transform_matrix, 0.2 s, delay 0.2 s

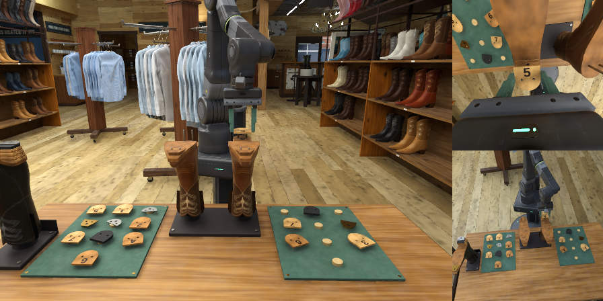R 381 209 1014, -1 1 -100, 27 -96 -1, 54. Base. Camera 1266 435 1209, -92 -29 -28, -30 95 -1
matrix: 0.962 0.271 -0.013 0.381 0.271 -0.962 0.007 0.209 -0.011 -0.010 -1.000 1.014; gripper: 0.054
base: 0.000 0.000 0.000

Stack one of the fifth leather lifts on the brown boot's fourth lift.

matrix: 0.962 0.271 -0.013 0.381 0.271 -0.962 0.006 0.208 -0.011 -0.009 -1.000 1.003; gripper: 0.044
